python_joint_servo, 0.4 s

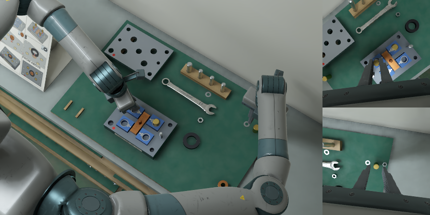R joints 61 45 -73 76 71 -81 30, 667 -387 75, 0 0 -100, -1 -100 0, 39. L joints 77 16 -109 115 -126 73 -103, 494 -22 94, 22 -12 -97, -51 -86 -1, 19. Torso joints 829. Base. Camera -10 -527 1658, 32 25 -92, 57 -82 -3
right.servo_j([1.070, 0.791, -1.275, 1.335, 1.247, -1.420, 0.525])
right.gripper.move(0.039)
left.servo_j([1.345, 0.287, -1.895, 2.009, -2.206, 1.270, -1.799])
left.gripper.move(0.019)
torso.move(0.829)
base.move(0.000, 0.000, 0.000)

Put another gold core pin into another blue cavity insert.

right.servo_j([1.070, 0.790, -1.275, 1.333, 1.247, -1.419, 0.524])
left.servo_j([1.317, 0.281, -1.911, 1.984, -2.239, 1.253, -1.799])
left.gripper.move(0.011)
